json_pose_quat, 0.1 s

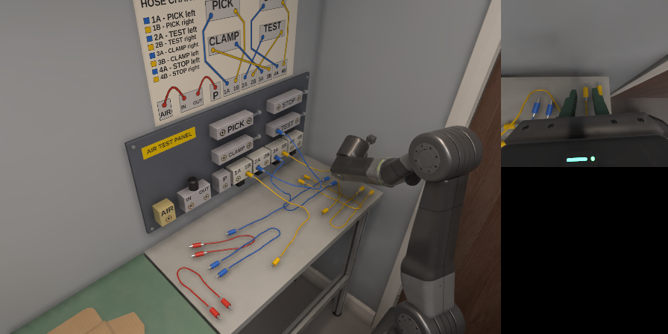R 451 -342 78, 5 -61 -79, -100 -8 0, 28. Base. Camera 33 640 804, 58 -58 -57, -70 -71 0
{"arm": {"position": [0.451, -0.342, 0.078], "rotation": [0.220, 0.695, -0.641, 0.239], "gripper": 0.028}, "base": [0.000, 0.000, 0.000]}

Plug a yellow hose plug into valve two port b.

{"arm": {"position": [0.449, -0.352, 0.058], "rotation": [0.230, 0.680, -0.655, 0.237]}}
